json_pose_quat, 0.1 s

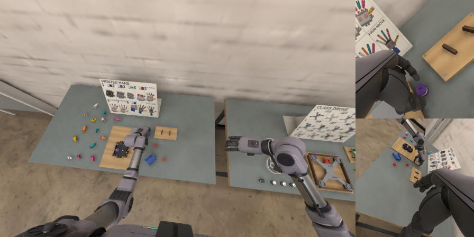R 340 -299 299, 0 0 -100, 18 98 0, 96, tips 15 -12 123, 26 105 124, 5 106 125, -16 106 122, -40 102 103. L 447 275 26, 0 0 -100, -99 13 0, 21, tips 15 -21 125, 23 -71 125, 5 -43 74, -11 -40 66, -27 -38 60. Base. Camera 218 6 944, 39 4 -92, 11 -99 0
{"right": {"position": [0.340, -0.299, 0.299], "rotation": [0.001, 0.088, 0.996, 0.002], "gripper": 0.096, "thumb": [0.015, -0.012, 0.123], "index": [0.026, 0.105, 0.124], "middle": [0.005, 0.106, 0.125], "ring": [-0.016, 0.106, 0.122], "little": [-0.040, 0.102, 0.103]}, "left": {"position": [0.447, 0.275, 0.026], "rotation": [0.001, 0.659, -0.752, -0.001], "gripper": 0.021, "thumb": [0.015, -0.021, 0.125], "index": [0.023, -0.071, 0.125], "middle": [0.005, -0.043, 0.074], "ring": [-0.011, -0.040, 0.066], "little": [-0.027, -0.038, 0.060]}, "base": [0.000, 0.000, 0.000]}

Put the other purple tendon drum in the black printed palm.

{"left": {"position": [0.447, 0.275, 0.016], "rotation": [0.000, 0.659, -0.752, -0.001], "gripper": 0.015, "thumb": [0.015, -0.026, 0.125], "index": [0.023, -0.068, 0.125], "ring": [-0.012, -0.040, 0.065], "little": [-0.027, -0.037, 0.059]}}
